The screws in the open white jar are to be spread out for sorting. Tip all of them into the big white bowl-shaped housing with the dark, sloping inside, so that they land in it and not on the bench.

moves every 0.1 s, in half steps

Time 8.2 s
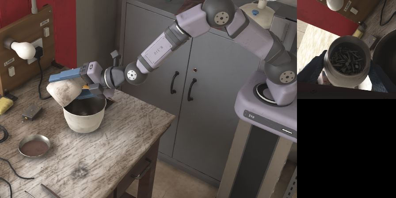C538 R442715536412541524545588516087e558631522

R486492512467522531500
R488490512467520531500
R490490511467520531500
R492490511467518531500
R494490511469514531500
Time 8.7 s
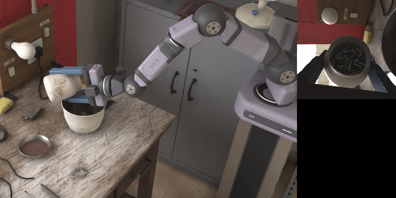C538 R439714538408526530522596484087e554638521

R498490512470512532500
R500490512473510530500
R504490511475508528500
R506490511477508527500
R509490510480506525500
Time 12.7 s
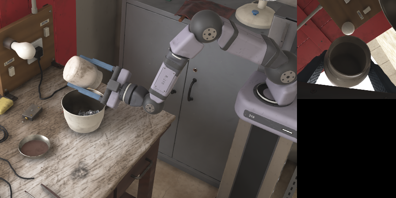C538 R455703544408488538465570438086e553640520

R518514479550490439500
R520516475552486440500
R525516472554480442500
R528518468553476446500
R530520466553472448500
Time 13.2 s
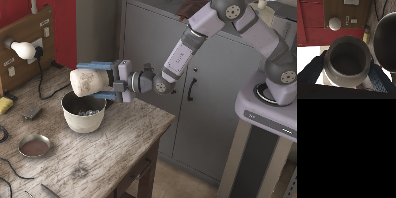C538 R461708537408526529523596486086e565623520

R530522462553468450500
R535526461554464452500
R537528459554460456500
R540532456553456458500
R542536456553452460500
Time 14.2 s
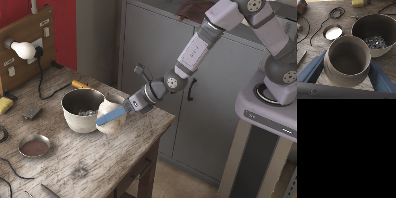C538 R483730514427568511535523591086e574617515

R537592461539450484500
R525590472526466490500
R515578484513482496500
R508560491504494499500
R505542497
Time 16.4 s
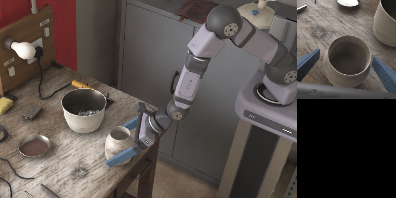C538 R489755507430571507511500599128e561632509

hold
hold
hold
R508482499
R516458499
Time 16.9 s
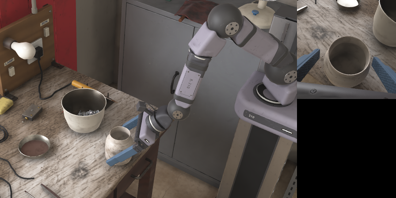C538 R490753507430571507511500599128e561631509

R529428497
R537408496
R541398495
R543396495
R543394497
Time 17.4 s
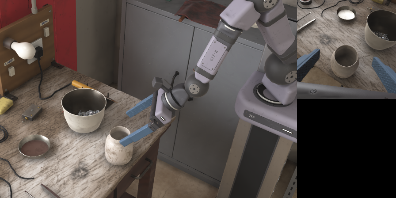C538 R500727506430571507511500599128e582612513

R541396497
R535410496
R527430494
R515462496
R504488499
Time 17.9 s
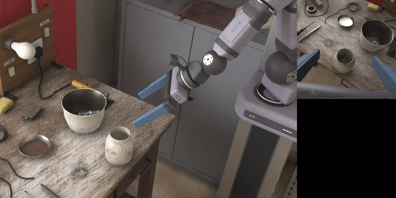C538 R508709505430571507511500599128e605603521

hold
hold
hold
hold
hold
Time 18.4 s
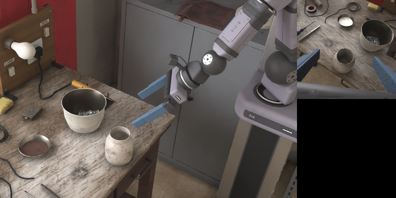C538 R507709505430571507511500599128e605603521

hold
hold
hold
hold
hold
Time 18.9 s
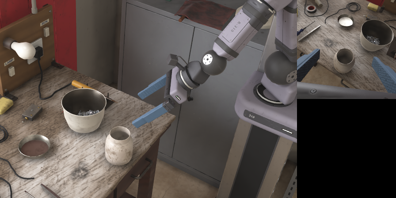C538 R507709505430571507511500599128e605603521

done
